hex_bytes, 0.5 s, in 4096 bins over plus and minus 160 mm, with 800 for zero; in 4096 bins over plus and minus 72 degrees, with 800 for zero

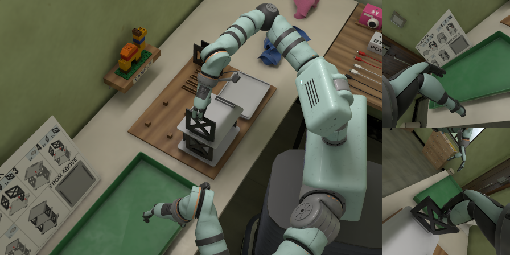R 44 1216 901, -3 100 -2, -48 -3 -88, 2, tips 12 31 105, 17 46 105, 3 46 105. L -59 1234 550, 0 100 0, 98 0 -21, 81, tips 13 10 103, 18 -89 104, 3 -90 105. Base. Camera 1478, 1 82 58, 100 -1 0

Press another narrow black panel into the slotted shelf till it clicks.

80780186D800800800FFF80D80D7F38007F38008008008007FB803800800800800000800800800800800800800800800800800800
